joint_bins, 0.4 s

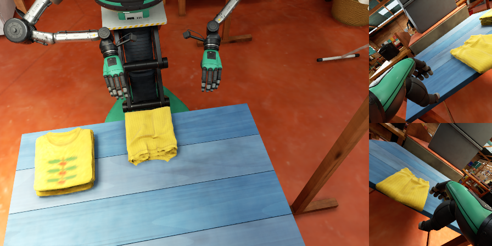R joints 39 54 -78 141 -16 -78 89, 386 -80 98, 37 12 -92, 93 0 37, 78, tips 15 1 125, 21 95 126, 4 94 125, -13 94 122, -28 94 107. L joints 28 91 -58 137 -10 -33 97, 423 235 108, 35 -17 -92, -92 14 -38, 49, tips 15 -15 124, 21 -79 125, 4 -79 126, -13 -79 122, -28 -82 110. Torso joints 253. Base. Camera 1269 -7 988, -60 12 -79, 18 98 1

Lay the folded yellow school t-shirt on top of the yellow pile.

114 133 118 119 78 145 152 183 128 132 128 128 123 128 128 124 128 128 123 128 128 123 129 109 101 114 130 53 96 166 131 128 128 128 128 128 128 128 128 128 128 128 128 128 128 128 128 128 128 128
